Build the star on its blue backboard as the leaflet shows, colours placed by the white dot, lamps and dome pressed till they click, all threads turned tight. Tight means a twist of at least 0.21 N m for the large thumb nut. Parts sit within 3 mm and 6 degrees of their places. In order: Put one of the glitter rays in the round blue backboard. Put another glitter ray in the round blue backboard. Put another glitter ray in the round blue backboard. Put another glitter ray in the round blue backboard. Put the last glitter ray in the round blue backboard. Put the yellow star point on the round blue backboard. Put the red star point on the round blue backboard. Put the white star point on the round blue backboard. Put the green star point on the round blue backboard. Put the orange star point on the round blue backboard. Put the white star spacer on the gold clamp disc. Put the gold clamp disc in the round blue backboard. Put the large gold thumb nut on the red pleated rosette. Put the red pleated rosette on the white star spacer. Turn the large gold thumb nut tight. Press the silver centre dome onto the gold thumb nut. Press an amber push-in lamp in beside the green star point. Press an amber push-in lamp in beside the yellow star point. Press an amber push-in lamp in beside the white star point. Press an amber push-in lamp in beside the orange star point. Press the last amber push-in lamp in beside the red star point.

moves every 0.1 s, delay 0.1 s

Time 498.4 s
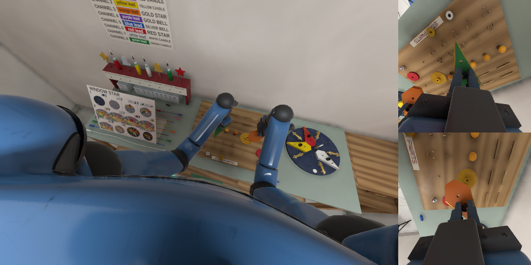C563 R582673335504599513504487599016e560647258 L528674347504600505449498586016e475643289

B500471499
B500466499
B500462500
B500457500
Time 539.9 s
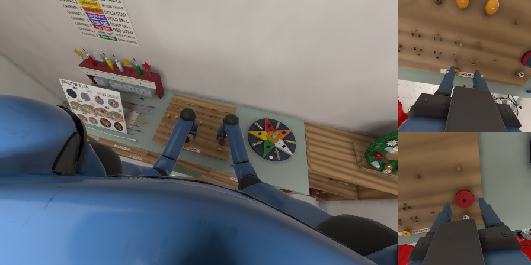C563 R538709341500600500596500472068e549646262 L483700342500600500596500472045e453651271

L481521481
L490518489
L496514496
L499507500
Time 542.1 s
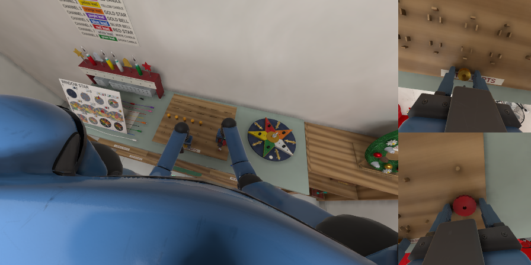C563 R537718341501600499596499473068e548645264 L475717335500600500596500473045e449651260

R500499500500500500460 L500500500500500500461
R500500500500500500490
R500500500500500500490
R500500500500500500490
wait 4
R500493500 L500494500
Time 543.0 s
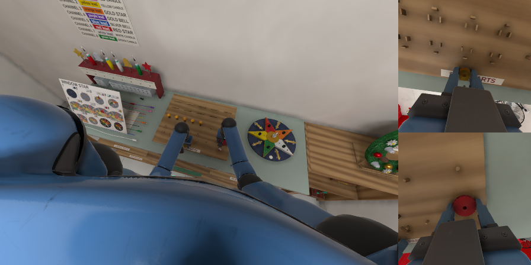C563 R537717342501600499596499473052e548645264 L475717335500600500596500473029e449651260

R500486500 L500487500
R500477500 L499479499
R501470501 L500473500500499500500
R502466508 L504473504500496500500
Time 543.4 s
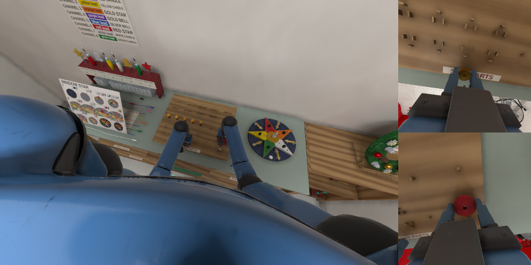C563 R537711342501600500596499473052e548646263 L475712335500600500596500473029e449651259

R504466517 L509477508500492500500
R506468526500500501500 L513481513499488500500
R507473530 L516485516499485500500
R506481524 L517487517500483500500
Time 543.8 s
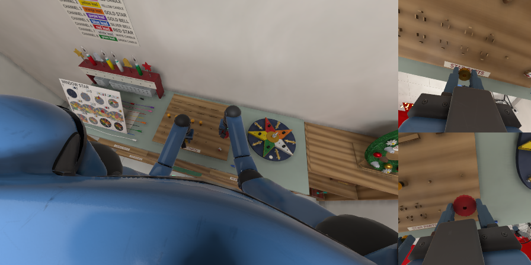C563 R539697349500600500596500473052e548643270 L479701338500600500599500484029e450651264

R504488514 L517489517500483500500
R502494505 L517489516500483499500
L517489515500483499500
L517489516501483500500
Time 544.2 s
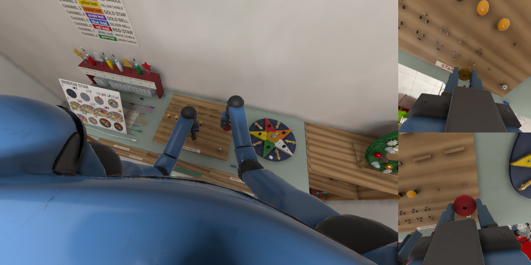C563 R541691355500600500596500473052e548639276 L486696345500600499599500510029e455650273

L517490516501484500500
L513492512500487500500
L508495508500492500500
L504497504500496500500
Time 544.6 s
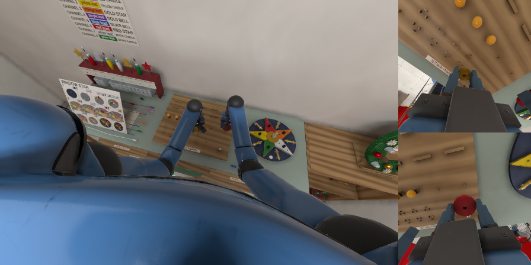C563 R541691356500600500596500473052e548639276 L493692352500600500594500533029e459648281

R499499500
hold
hold
B500499500
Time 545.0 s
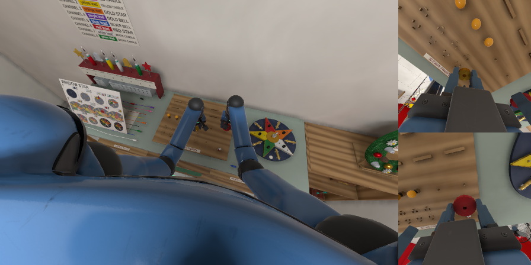C563 R541691356500600500596500473052e548639277 L494691353500600500593500537029e460648283

B500495500
B500487500
B500477500
B500468499
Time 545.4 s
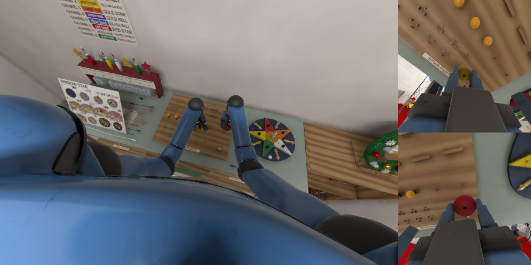C563 R541691356500600500596500473052e550639276 L495692353501600500593500537029e461648282

B500460499
B500453500
B500447500
B500444499
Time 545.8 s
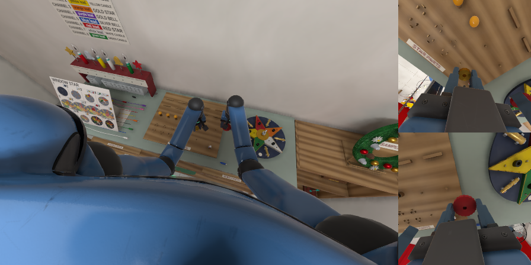C563 R541691356500600500596500473052e549639277 L494691353500600500593500537029e460648283

B500442499
B500441500
B500441500
B500443499
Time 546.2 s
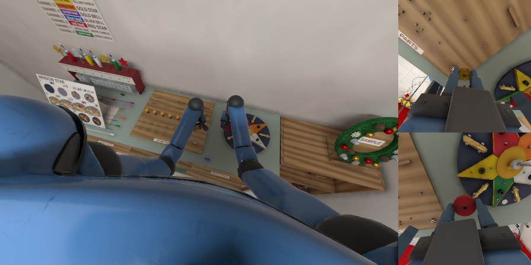C563 R541691356500600500596500473052e549639277 L494691353500600500593500537029e460648283

B500448499
B500453500
B500459500
B500467499
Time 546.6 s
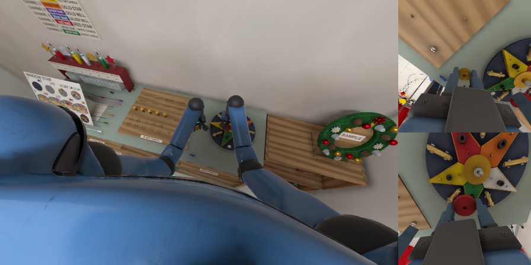C563 R540691356499600500596501473052e547639277 L494691353500600500593500537029e459648283

B500476499
B500485500
B500493500
hold
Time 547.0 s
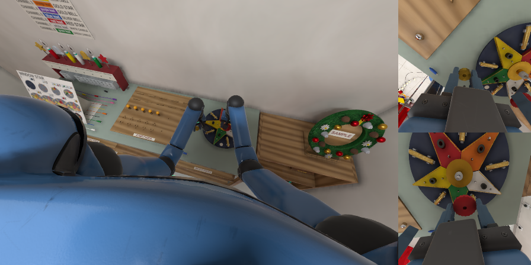C563 R540691356499600500596501473052e547639277 L494691353500600500593500537029e458648283

hold
hold
hold
hold
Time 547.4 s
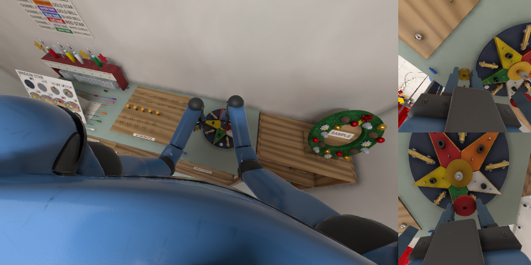C563 R541691356500600500596500473052e549639276 L495691353500600500593500537029e460648282

R502500506 L504499501
R503501514 L506499503
R504503525500499499500 L510500506
R505504532 L513501508
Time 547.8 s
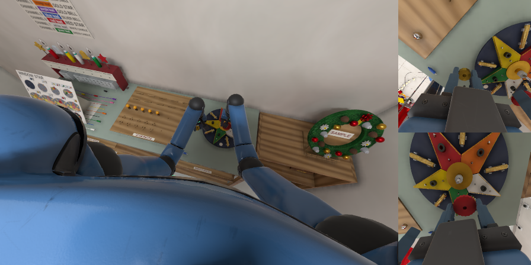C563 R541691359500600500596500473052e548637280 L495691354500600500593500537029e460648284

R505503528 L512500507
R504502518 L508499504
R502500508 L504499501
hold
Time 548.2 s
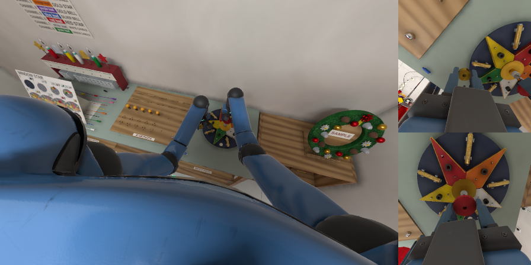C563 R543693370500600499596499473052e549629290 L500692356500600500593500537029e463646286

hold
hold
hold
L500500500
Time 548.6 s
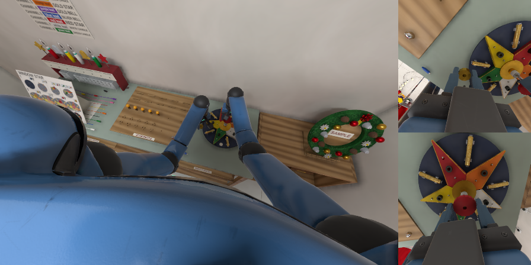C563 R544693371501600500596499473052e549629291 L501691357500600500593500537029e463646287

hold
hold
hold
hold
